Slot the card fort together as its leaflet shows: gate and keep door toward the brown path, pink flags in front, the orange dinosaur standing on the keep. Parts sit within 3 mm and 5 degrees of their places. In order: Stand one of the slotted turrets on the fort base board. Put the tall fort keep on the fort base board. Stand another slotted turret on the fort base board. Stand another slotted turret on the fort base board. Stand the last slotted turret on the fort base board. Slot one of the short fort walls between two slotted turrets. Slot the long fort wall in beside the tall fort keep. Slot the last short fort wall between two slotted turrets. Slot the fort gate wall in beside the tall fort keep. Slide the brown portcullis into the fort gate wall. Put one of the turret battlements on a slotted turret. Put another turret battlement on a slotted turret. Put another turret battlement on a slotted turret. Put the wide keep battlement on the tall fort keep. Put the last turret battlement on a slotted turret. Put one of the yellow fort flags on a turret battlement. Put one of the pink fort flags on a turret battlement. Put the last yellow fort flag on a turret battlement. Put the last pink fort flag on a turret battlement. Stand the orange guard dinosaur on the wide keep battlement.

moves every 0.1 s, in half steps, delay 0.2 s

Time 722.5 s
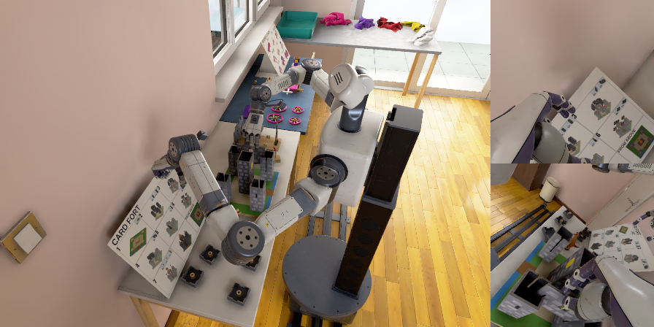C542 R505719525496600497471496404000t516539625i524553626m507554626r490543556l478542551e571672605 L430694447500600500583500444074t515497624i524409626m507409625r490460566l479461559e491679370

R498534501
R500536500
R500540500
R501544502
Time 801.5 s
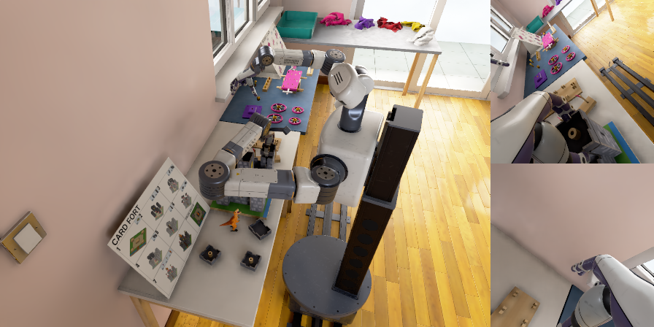C542 R493700609500600500403500524096t515487623i524604625m506606625r490540566l479539560e598663610 L518721522501600500473500404054t515489625i524420625m507420625r490457556l478458551e469677427

hold
L498504501
L498508501
L498512501
L498512501
L498514501
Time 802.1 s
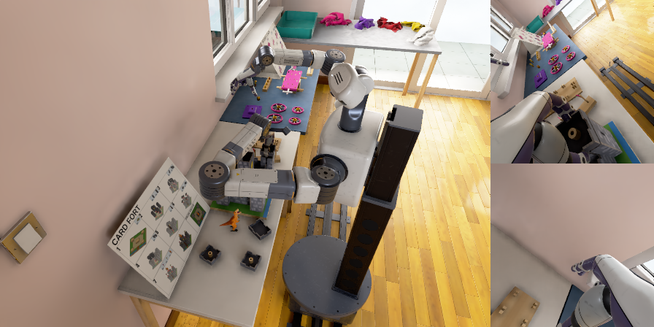C542 R493700609500600500403500524096t515487623i524604625m506606625r490540566l479539560e598663610 L518722522501600500473500404054t515489625i524420625m507420625r490457556l478458551e469678427

L500514500
L500512500
L500510500
L499508498
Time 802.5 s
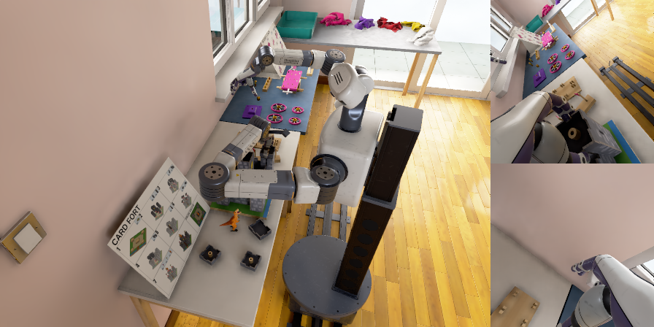C542 R493700609500600500403500524096t515487623i524604625m506606625r490540566l479539560e598663610 L518725522501600500473500404054t515489625i524420625m507420625r490457556l478458551e469679427

hold
hold
L500502500
hold
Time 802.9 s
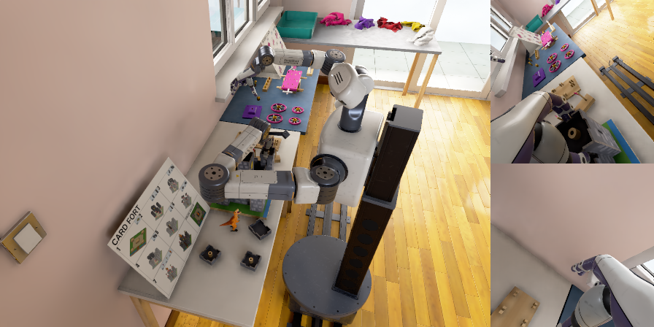C542 R493700609500600500403500524096t515487623i524604625m506606625r490540566l479539560e598663610 L518726522501600500473500404055t516490625i524420625m507420625r490457556l478458551e469680427

Lt501495500i500502500m500502500
Lt500499500i500500501m500501500
L500500500t500502500i500498500m500498500
Lt500504500i500496500m500496500
Lt500508500i500491500m500490500r500501502l500501501
Lt500506500m500492500r501503503l501502505
Lt500502500i500496500r500502506l500501503
Lr500501504l501502503
